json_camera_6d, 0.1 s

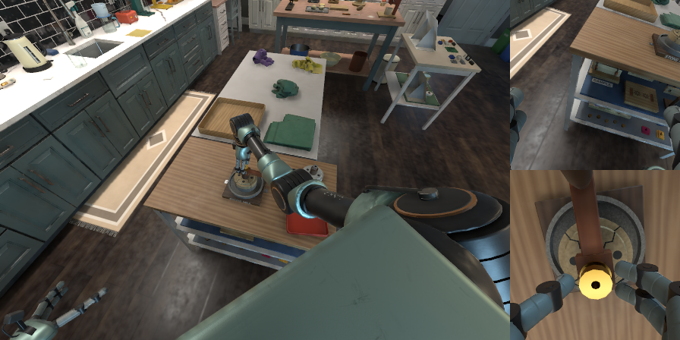R -46 -15 873, 0 61 79, -35 74 -57, 37, tips 0 -28 145, 12 26 146, -12 27 146. L -507 351 564, 17 -37 92, 98 -4 -19, 126, tips 0 75 145, 12 -74 147, -12 -74 147. Base. Head -30 52. Camera 841, 0 -61 -79
{"right": {"position": [-0.046, -0.015, 0.873], "rotation": [0.937, 0.273, -0.216, -0.348, 0.740, -0.575], "gripper": 0.037, "thumb": [0.000, -0.028, 0.145], "index": [0.012, 0.026, 0.146], "middle": [-0.012, 0.027, 0.146]}, "left": {"position": [-0.507, 0.351, 0.564], "rotation": [-0.110, -0.929, -0.352, 0.980, -0.043, -0.195], "gripper": 0.126, "thumb": [0.000, 0.075, 0.145], "index": [0.012, -0.074, 0.147], "middle": [-0.012, -0.074, 0.147]}, "base": [0.000, 0.000, 0.000], "head": [-0.524, 0.908]}

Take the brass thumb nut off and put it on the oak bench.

{"right": {"position": [-0.045, -0.015, 0.873], "rotation": [0.651, 0.597, -0.469, -0.759, 0.514, -0.399], "gripper": 0.038, "thumb": [0.000, -0.027, 0.145], "index": [0.012, 0.026, 0.146], "middle": [-0.012, 0.027, 0.147]}, "left": {"position": [-0.507, 0.351, 0.564], "rotation": [-0.109, -0.929, -0.352, 0.980, -0.042, -0.194], "gripper": 0.126, "thumb": [0.000, 0.075, 0.145], "index": [0.012, -0.074, 0.147], "middle": [-0.012, -0.074, 0.147]}, "base": [0.000, 0.000, 0.000], "head": [-0.523, 0.909]}
